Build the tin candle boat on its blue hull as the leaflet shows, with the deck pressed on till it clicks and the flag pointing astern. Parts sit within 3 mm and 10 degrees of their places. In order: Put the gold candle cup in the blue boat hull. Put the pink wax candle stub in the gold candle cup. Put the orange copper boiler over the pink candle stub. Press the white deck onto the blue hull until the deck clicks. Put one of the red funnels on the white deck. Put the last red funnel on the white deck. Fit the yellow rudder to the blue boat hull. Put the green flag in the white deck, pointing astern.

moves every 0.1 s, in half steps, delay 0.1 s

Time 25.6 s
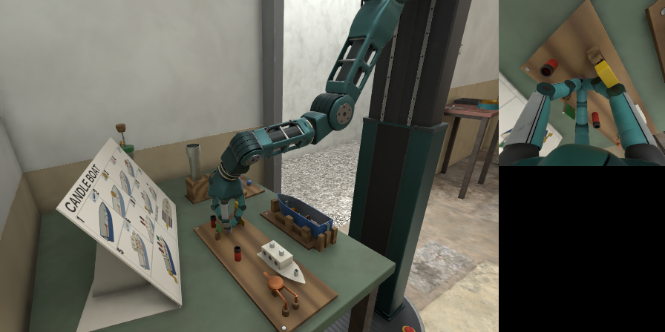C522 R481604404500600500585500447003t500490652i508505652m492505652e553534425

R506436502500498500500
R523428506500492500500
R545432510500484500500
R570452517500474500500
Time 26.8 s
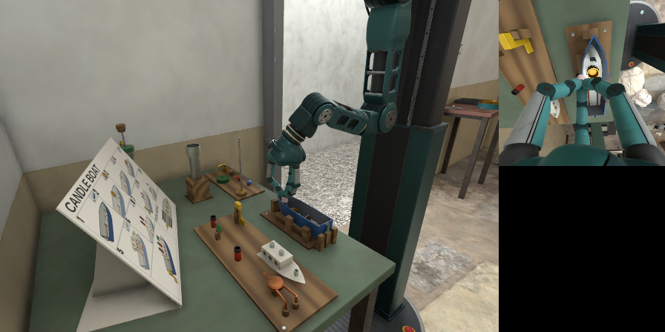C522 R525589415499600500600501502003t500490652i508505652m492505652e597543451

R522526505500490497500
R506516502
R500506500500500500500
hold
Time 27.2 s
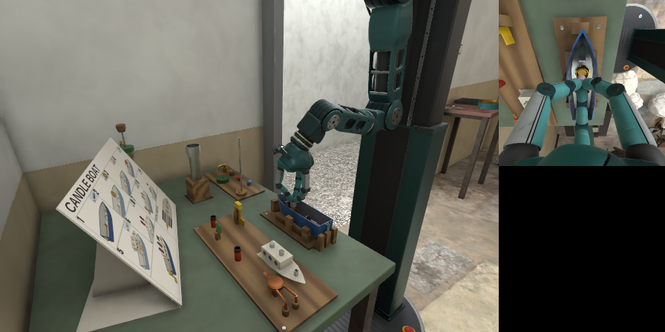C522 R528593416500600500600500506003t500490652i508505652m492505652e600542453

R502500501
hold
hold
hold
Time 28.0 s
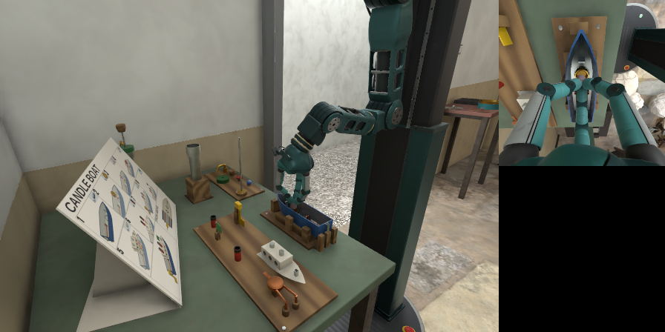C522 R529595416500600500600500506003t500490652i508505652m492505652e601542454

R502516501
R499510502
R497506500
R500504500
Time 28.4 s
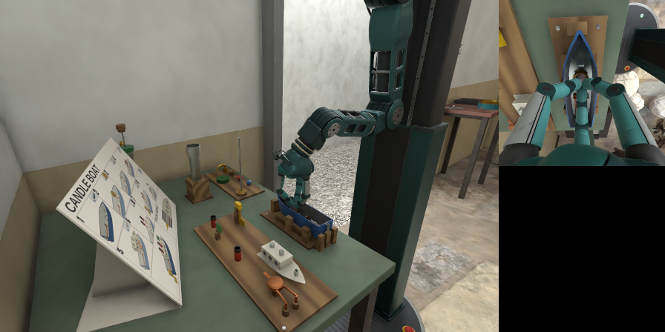C522 R529598416500600500600500506003t500490652i508505652m492505652e601542454

hold
hold
Rt500504498i494496496m507496496
Rt500499500i500500499m500500499
Rt500495500i504502500m496503500
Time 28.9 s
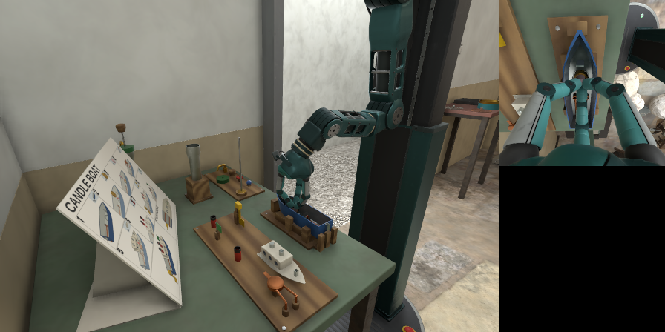C522 R529598416500600500600500506003t500490652i508505652m492505652e601542454

Rt500495501i505503501m495503501
Ri505503501m495503501
R500500500i505503501
R500494500
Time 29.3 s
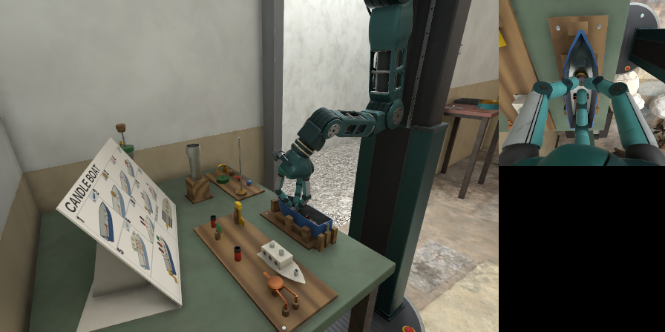C522 R529598416500600500600500506012t500485653i511506651m487507652e601542454

R500484500i505503502
R500476500
R500470500i500500501
R500474500i498499500
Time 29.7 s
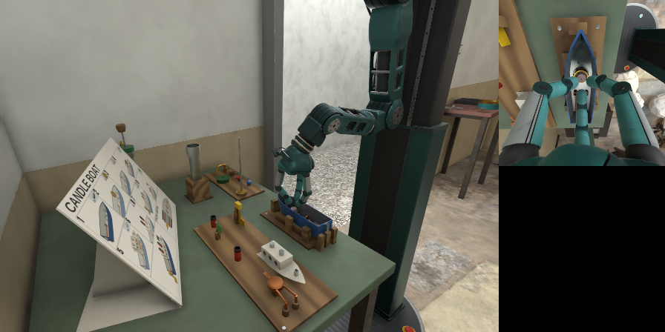C522 R529593416500600500600500506016t500485653i515509653m487508652e601542454

R500480500
R500488500
hold
hold
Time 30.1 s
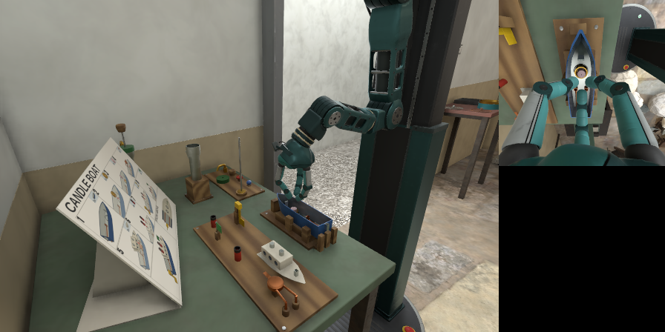C522 R529590416500600500600500506014t500485653i513508653m487508652e601542453

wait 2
R500496500
R500482500e500482500
R500466500e500464500
R500458500e500456500
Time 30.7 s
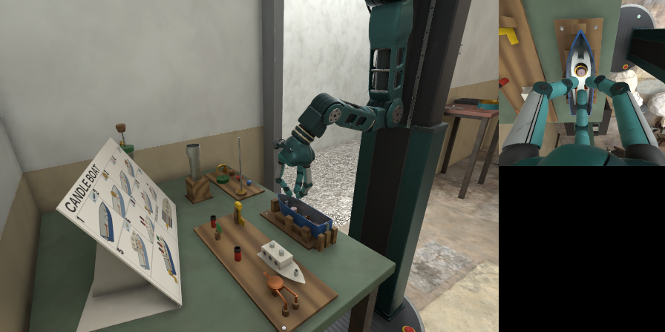C522 R529586416500600500600500506014t500485653i513508653m487508652e601539453

R500462500e500458500
R500472500e500468500
R500488500
hold
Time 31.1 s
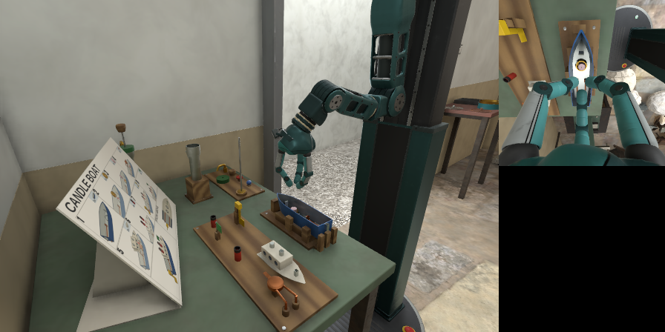C522 R529580416500600500600500506014t500485653i513508653m487508652e601532453

hold
hold
R497498488
R493498474t500498500i502501500m498501500
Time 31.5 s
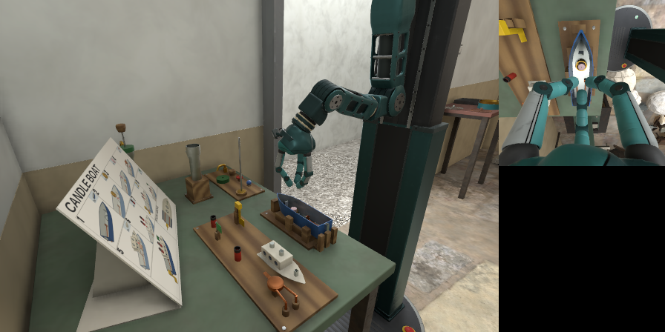C522 R529580415500600500600500506014t500485653i513508653m487508652e600533453

R486500450t500492500i507504500m494504500
R479500427500498500500t500487500i511506500m489506500
R474500411i510506500
R470500402500498500500
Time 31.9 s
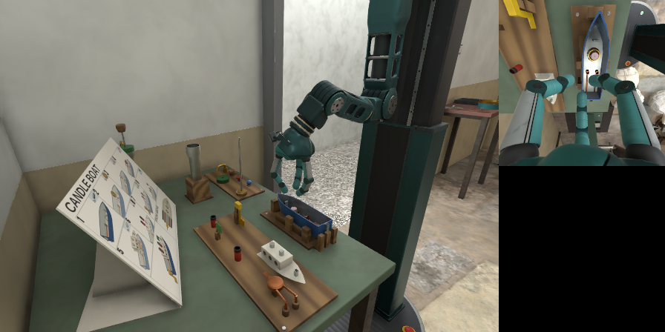C522 R524580401500600500600500507035t500473653i522513653m478513652e590534447

R471500398m497502500
R472500399
R472502399
R471510401499498502500
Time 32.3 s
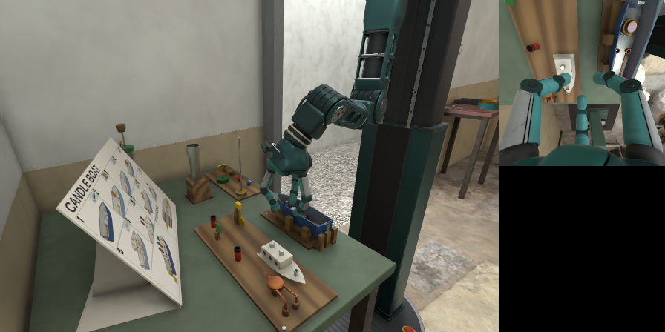C522 R518581380500600501600500507041t500472653i525514653m475514652e577532431

R471526404
R472542407498498499500
R474554413498498499500
R478558424
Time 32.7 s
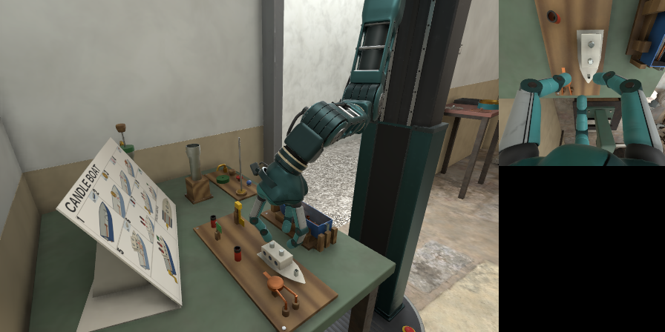C522 R512589359500600501600499509041t500472653i525515653m475514652e567526415

R485548445
R490530467
R496514486
hold
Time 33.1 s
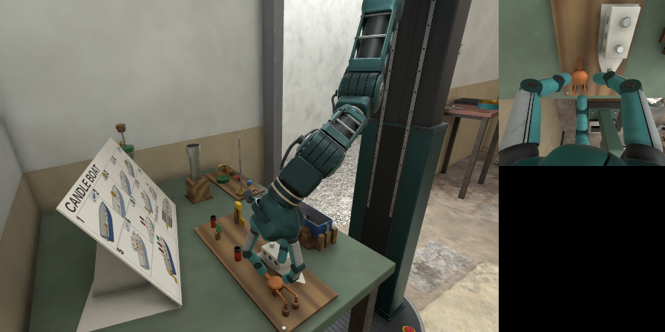C522 R510596351500600501600500509041t500472653i525515653m475514652e562520405

hold
hold
hold
hold
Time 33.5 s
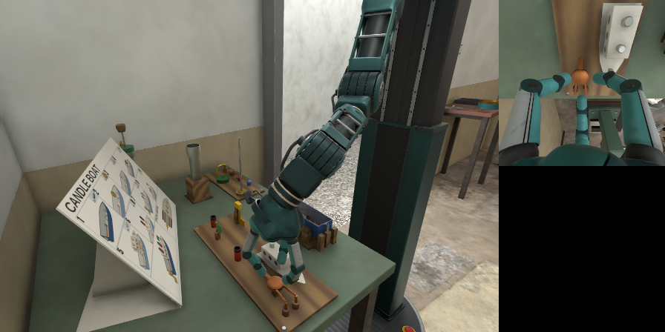C522 R510596351500600500600500509041t500472653i525515653m475514652e562520406

hold
R498510499
R498520499500498500500
R498526499
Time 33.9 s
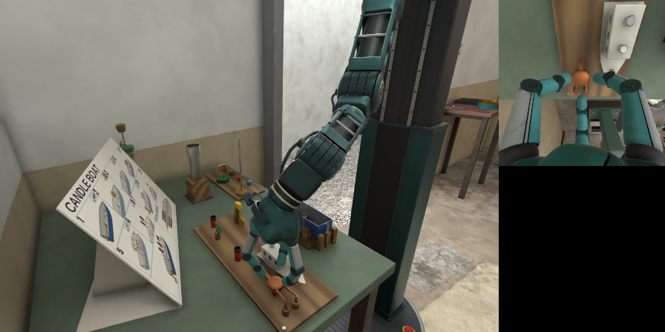C522 R510599351500600500600500509041t500472653i525515653m475514652e561519405

R497526498
R497522498
R500518500
R500510500
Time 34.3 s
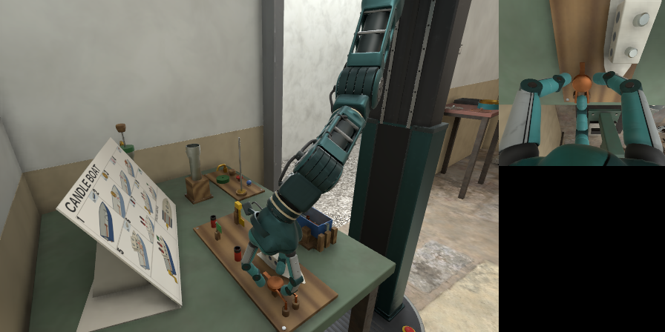C522 R509603351500600500600500510041t500472653i525515653m475514652e560517402

R500506500
R500502500
hold
Rt500504500i497498500m502499500
Rt500506500i495497500m504498500
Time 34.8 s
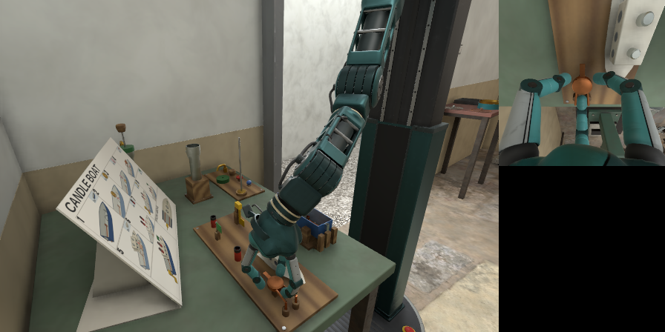C522 R509604351500600500600500510041t500472653i525515653m475514652e559517401

Rt500506500i495497500m504498500
Rt500506500i495497500m504498500
Ri495497499m504497500
Rt500501499i499499499m502499500
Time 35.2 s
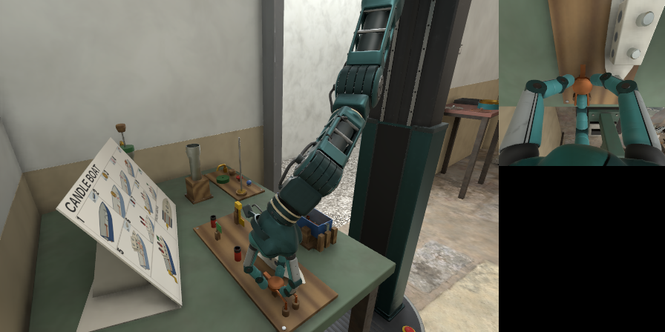C522 R509604351500600500600500510030t500478654i521512653m479512653e559517401

Rt500505498i494497497m505497498
Rt500509496i490494495m508495496
hold
Rt500507497i492495497m507496497
R500498500
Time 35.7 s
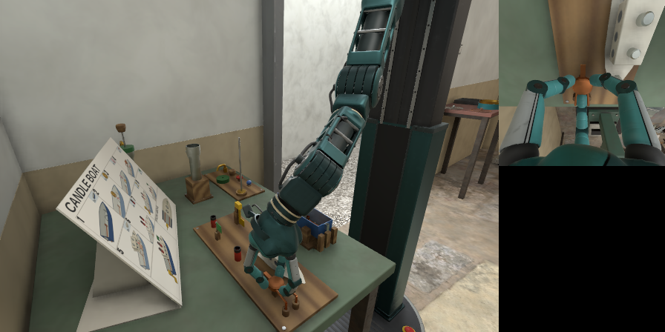C522 R509604351500600500600500510029t500479653i520512653m480512652e559517401

R500490500
R500478500
R503460510
R507444521
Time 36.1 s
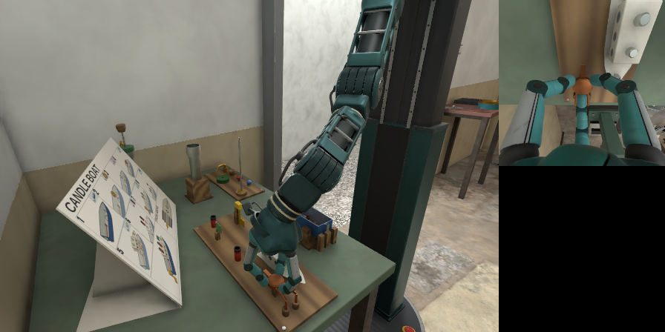C522 R509601351500600500600500510029t500479653i520512653m480512652e561519405

R514436544
R519438563500502500500t500508497i490494496m508495496
R524456583m509495496
R527474595t500509496i489493495m510495495
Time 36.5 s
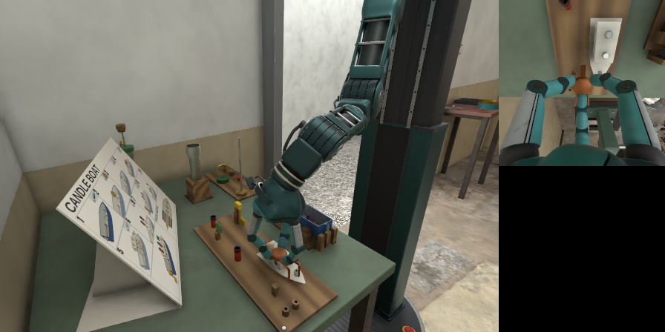C522 R512588361499600500600501509029t500479653i520512653m480512652e569528419

R528490601501502498500
R528498601
R526500599m509495496
R527500598501502498500
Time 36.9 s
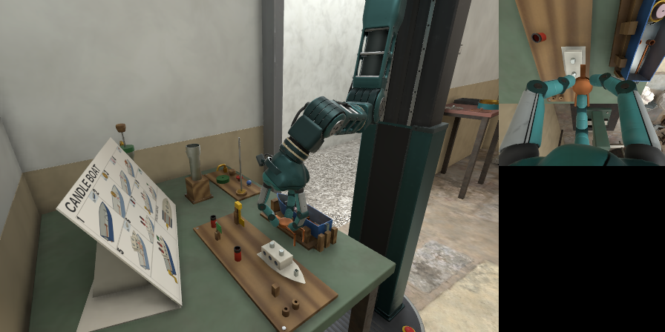C522 R518586382500600500600500508028t500479652i520511653m480512652e580533436

R527502598
R529502596502502501500
R527502592502502501500t500507497i491494496m508496497
R524504585i492495496m507496497
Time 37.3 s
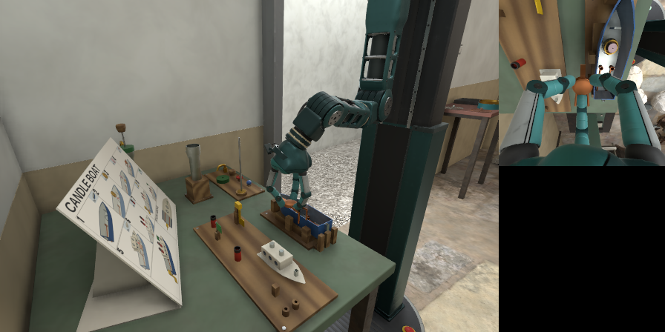C522 R524586403500600500600500507028t500479652i520511653m480512652e593534449

R519514566t500506498i492495497
R514526547500502500500
R506530525
R501524508
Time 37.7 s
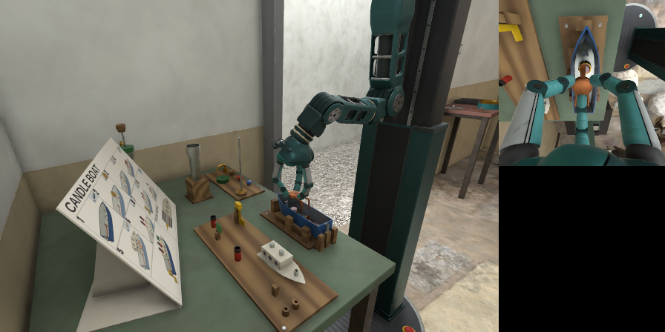C522 R528589416500600499600500506029t500479653i520512653m480512652e601532453

R500514500
R500504500502500501500
hold
hold
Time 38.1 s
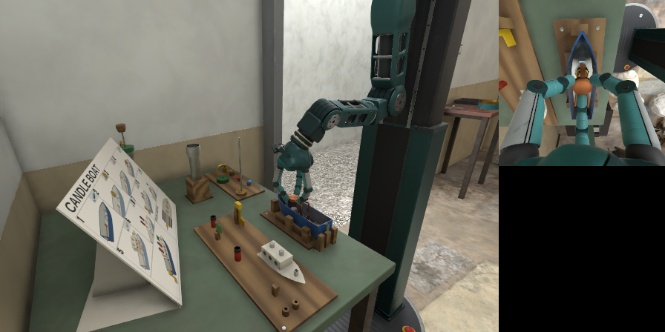C522 R528592416499600500600501505029t500479653i520512653m480512652e601532453

hold
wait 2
R500502500
R500506497501498498500
R500510497
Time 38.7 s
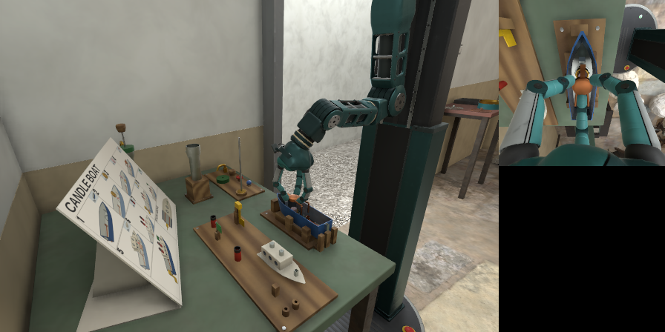C522 R528592416500600500600500506029t500479653i520512653m480512652e601532453

R498510499
R500510500
R500510500
R501508498503500502500
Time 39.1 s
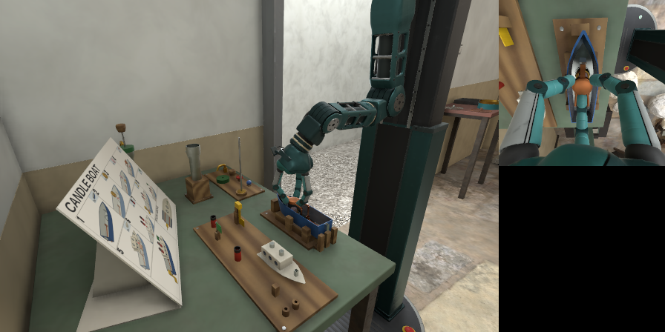C522 R528595416500600501600500506029t500479653i520512653m480512652e600532453

R502504497509500507500
R504502495514500508500
R505502494515500510500
R503502492512500507500
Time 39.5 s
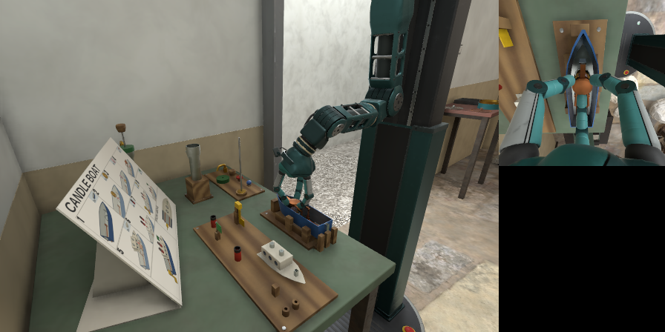C522 R528595416495600508600504507029t500479653i520512653m480512652e599533454

hold
R500500500502500501500i492494496
Ri492494496
Ri492494496
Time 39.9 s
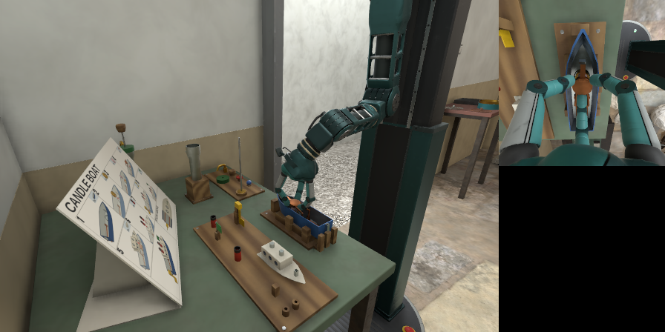C522 R529596415492599513600507507029t500479653i520511653m480512652e598533455

Rt500506498i493495497m506497498
Rt500503499i497498499m503499499
Rt500499500i501500500m499500500
R500498500
Rt500498500i501501500m499501500
R500500500t500498500i502501500m498501500
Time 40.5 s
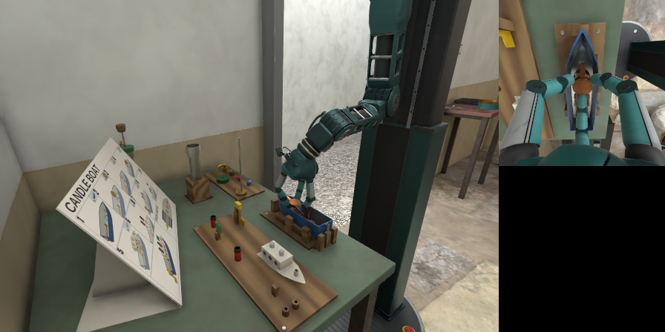C522 R529595415492599512600507507032t500477653i521512653m478513652e598533455

Rt500496500i503502500m496502500
Rt500494500i504502500
Rt500493500i504502500m498501500
Rt500493500i504502500m501500500
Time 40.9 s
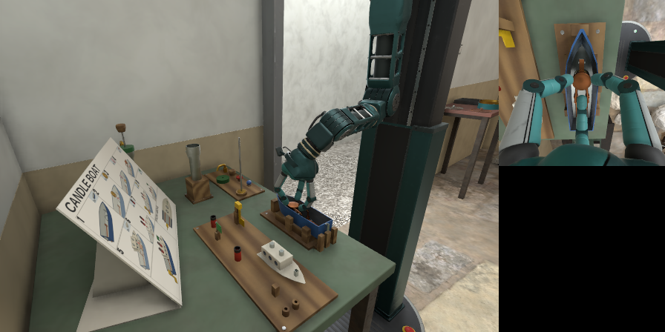C522 R529595415492599512600507507038t500474652i523513652m475514652e598533455

Ri504502500m501500500
Rt500495501
R500500500t500495501i504502501
R500498500t500501500i498499500m504498499
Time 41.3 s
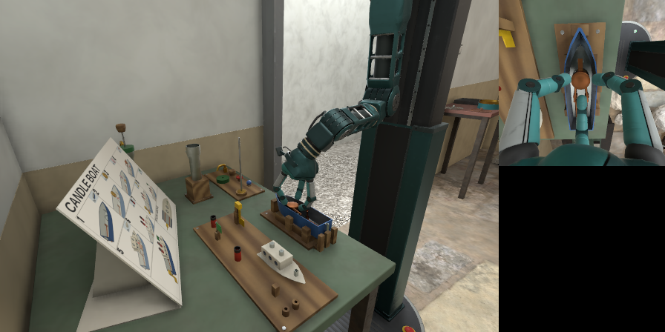C522 R529595415492599512600507507040t500471652i524514651m476514652e598533455

R500496500t500505499i493496498m508495497
R500490500t500509498i490494497m510494496
R500484500t500500501i502501501m497502501
R500480500
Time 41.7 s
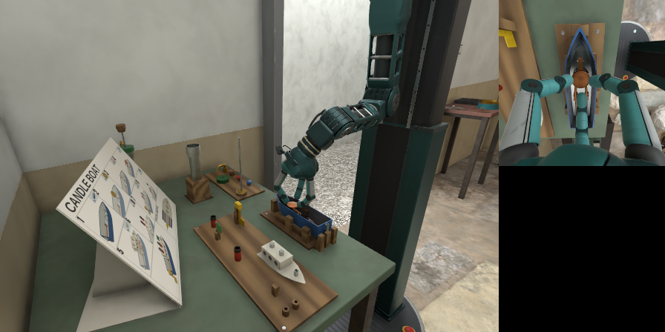C522 R529593415492599512600507507026t500476651i518510650m483510650e598533455

R500478500
R500480500i503502501
R500488500t500499500
hold
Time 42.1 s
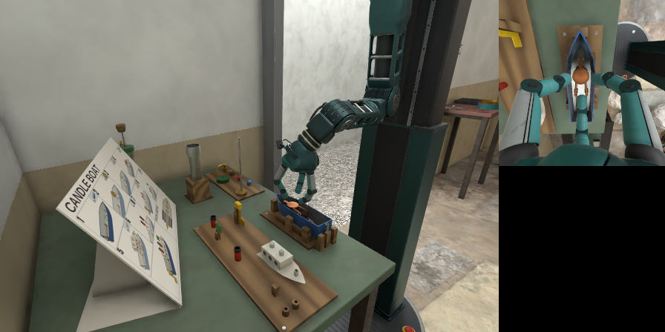C522 R529589415492599512600507507039t500472653i524514652m476514652e598533455

R500498500
hold
hold
R495500491498506499500
R489502479498516499500t500497500i503502500m497502500
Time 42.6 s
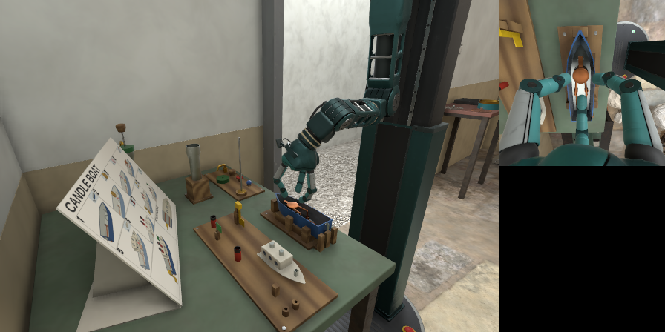C522 R528589414493599512600506505039t500472652i524514652m476514652e598533454

R478502457496532499500t500492500i508504500m492504500
R469500440494546498500t500490500i509505500m490505500
R461498426492558497500i507504500
R459498419491564498500t500496500
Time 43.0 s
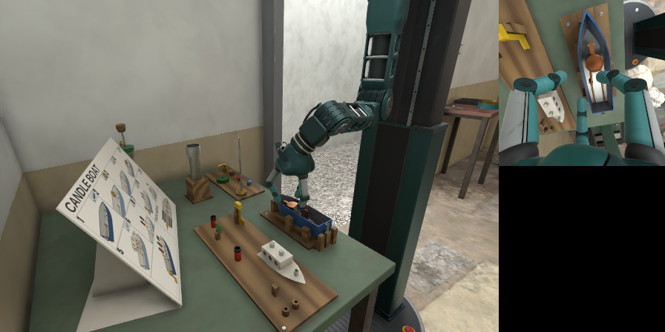C522 R523589403498600509596505473059t500462652i532519653m467519652e585534442

R459502417490566500500
R459508419492564501500
R463522425492560501500
R466534433492554501500
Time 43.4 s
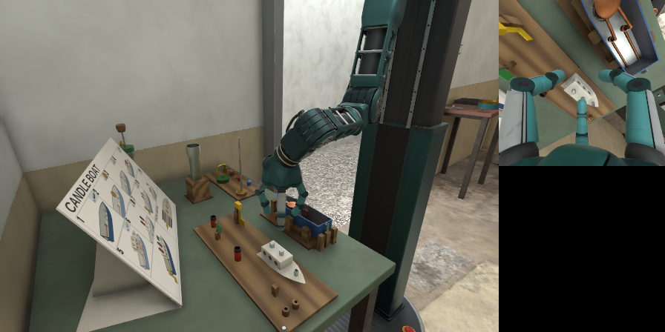C522 R514592385500600503574502432062t500461653i534519653m466520652e569529422

R477534451494540501500
R485526470496524502500
R494516488499510502500
hold
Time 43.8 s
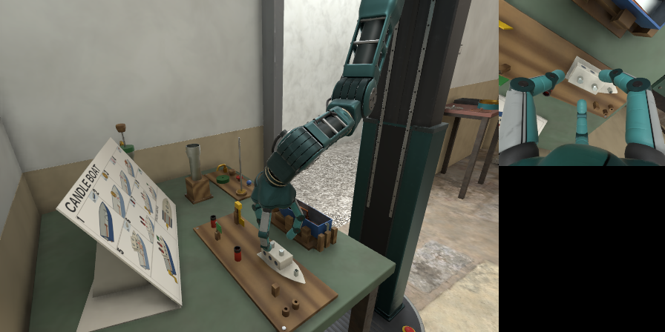C522 R510597378500600500558500419062t500461653i534519653m466520652e561523413

hold
hold
hold
hold
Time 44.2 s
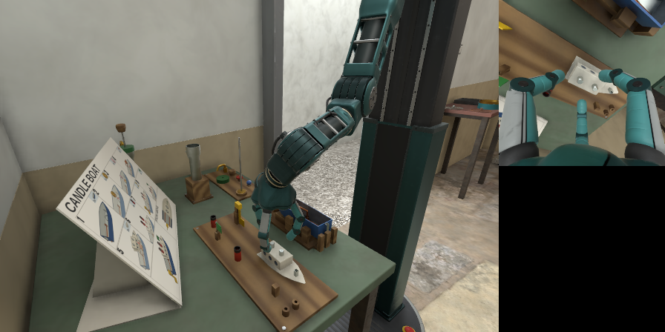C522 R510597378500600500558501419062t500461653i534519653m466520652e561523413

hold
R498506499
R498514499
R497522498
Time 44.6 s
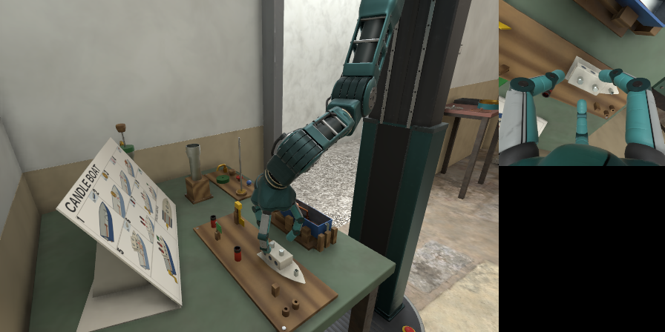C522 R510599378500600500558501419062t500461653i534519653m466520652e561523412

R498526499
R498526499
R500524500
R500520500
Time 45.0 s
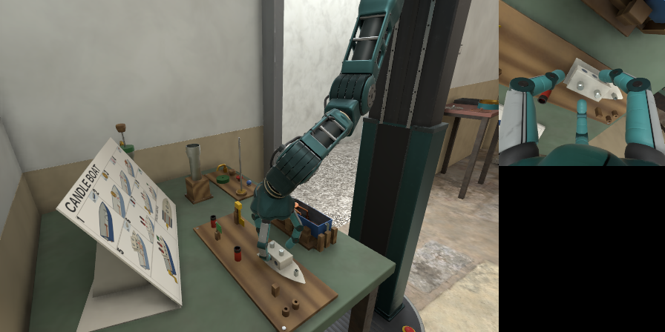C522 R510605377500600501558501419062t500461653i534519653m466520652e559521410

R500514500
R500508500
Rt500503500i498499500m502499500
R500502500t500505500i496497500m504498500
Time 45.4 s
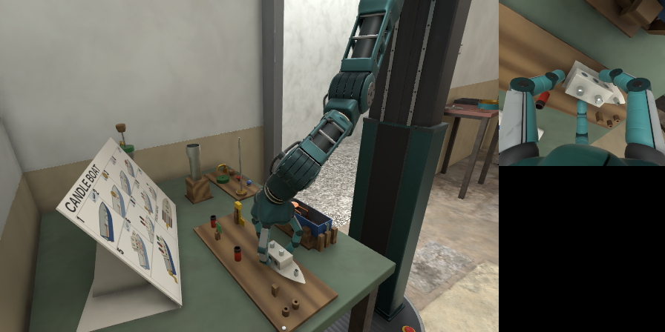C522 R510607377500600500558501419061t500461653i534519653m466520652e558520409

Rt500505500
Rt500505500i496497500m504498500
Rt500505500i496497500m504498500
Rt500505500i496497500m504498500
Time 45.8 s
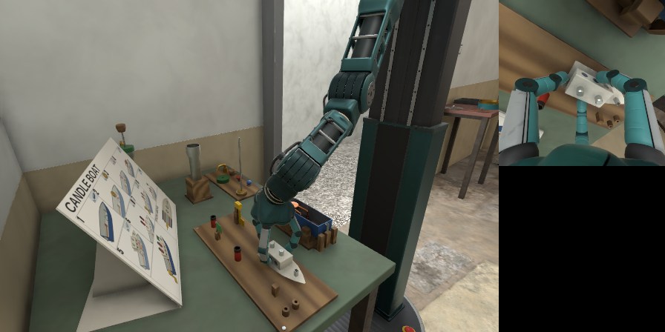C522 R510607377500600500558501419049t500468652i528516652m471517652e558520409

Rt500505500i496497500m504498500
Rt500505500i499499500m504498500
Rt500501499i498499499m501499499
Rt500507497i490494496m509495496
Rt500513495i481489492m518490493
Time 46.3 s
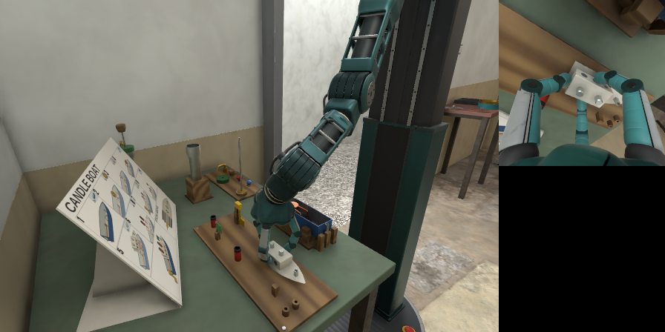C522 R510607377500600500558501419044t500472652i527515653m473516652e558520409

Rt500517493i477487489m522487490
hold
hold
R500498500
R500490500500502500500
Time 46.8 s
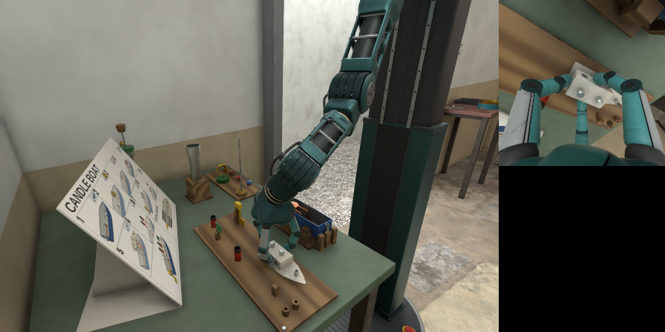C522 R510607377500600500558501419040t500474651i525514652m474515652e558520409

R502478501500506500500t500514494
R502456504499518502500
R502438507496530502500
R499434504492542504500
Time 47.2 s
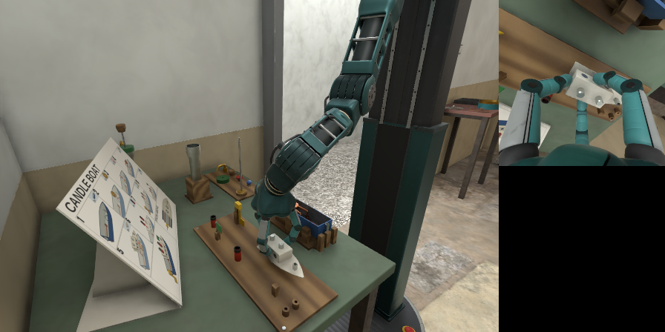C522 R510598378498600499548500412040t500474651i525514652m474515652e560523412

R490440500487552507500
R481460495481558508500
R476482491477560510500
R475496493475562509500
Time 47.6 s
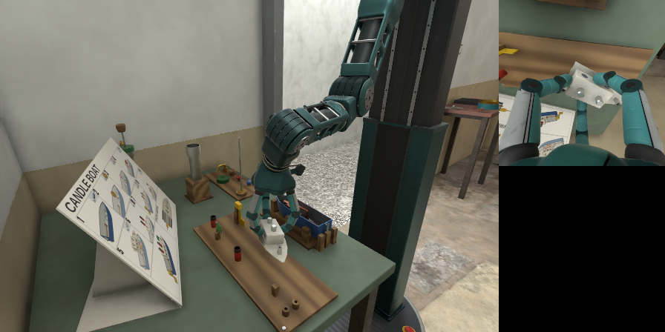C522 R507589377489599488509489401040t500474651i525514652m474515652e559523414

R478502495474564507500
R483504502473568505500i478488489m522489490
R488504506476570501500i478488489m522489490
R493502509477570497500i478488489m522489490
